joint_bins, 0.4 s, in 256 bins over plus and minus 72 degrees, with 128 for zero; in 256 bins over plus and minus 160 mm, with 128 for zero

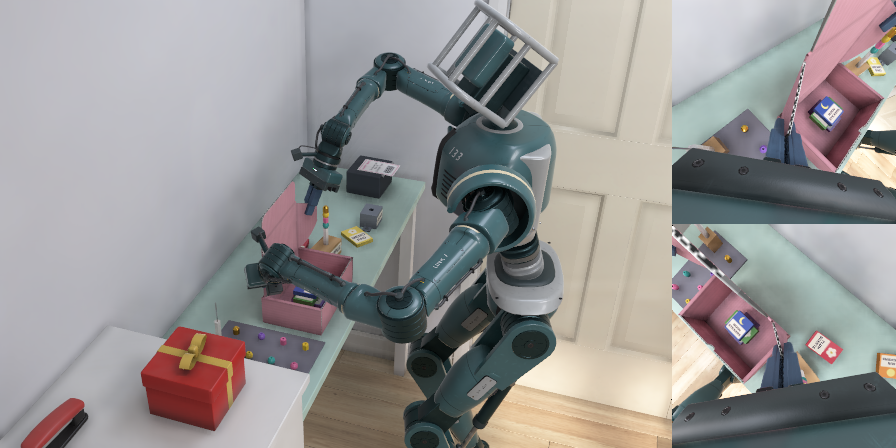R joints 103 40 -107 113 81 -56 34, 473 -84 182, 31 28 -91, 68 -74 0, 3. L joints 63 58 -69 95 104 -54 -43, 528 194 150, 26 -64 -72, -93 -38 0, 3. Torso joints 389. Base. Camera 203 1651 1222, 10 -85 -53, -99 -11 0

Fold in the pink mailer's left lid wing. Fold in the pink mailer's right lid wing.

131 116 126 132 115 114 184 10 129 136 120 158 74 143 209 10 128 128 128 128
